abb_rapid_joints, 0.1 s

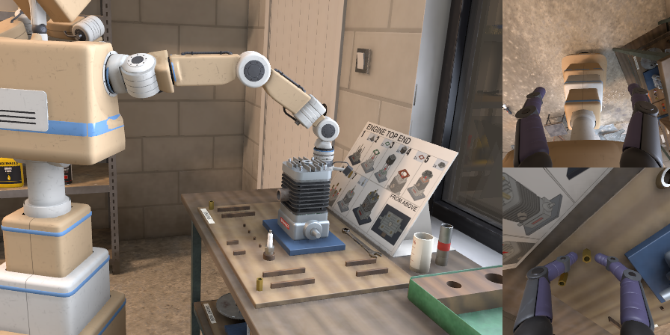R joints -55 110 -30 53 -4 48 -60, 178 -770 36, -1 0 -100, -96 27 1, 26, tips 0 -22 146, 0 21 146. L joints 117 -14 -91 91 -82 25 -73, 282 -30 212, 0 0 -100, 0 -100 0, 126, tips 0 75 146, 0 -74 147. Torso joints 493. Base. Camera -1214 -787 529, 95 15 -27, 17 -98 4
T_ROB_R: MoveAbsJ [-55.1,110.1,-29.8,53.1,-3.6,47.7,-59.9], vmax, fine, tool0;
T_ROB_R: g_MoveTo 26.1;
T_ROB_R: Set_thumb [0.0,-21.7,145.9];
T_ROB_R: Set_index [0.0,21.0,146.4];
T_ROB_L: MoveAbsJ [117.1,-14.2,-90.7,91.1,-82.0,24.8,-73.0], vmax, fine, tool0;
T_ROB_L: g_MoveTo 126.1;
T_ROB_L: Set_thumb [0.0,74.6,146.0];
T_ROB_L: Set_index [0.0,-74.0,146.6];
Set_torso [492.9];
Set_base [0.0,0.0,0.0];

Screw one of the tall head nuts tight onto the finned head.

T_ROB_R: g_MoveTo 16.1;
T_ROB_R: Set_thumb [0.0,-16.8,145.9];
T_ROB_R: Set_index [0.0,16.0,146.4];
Set_base [0.2,0.1,0.0];
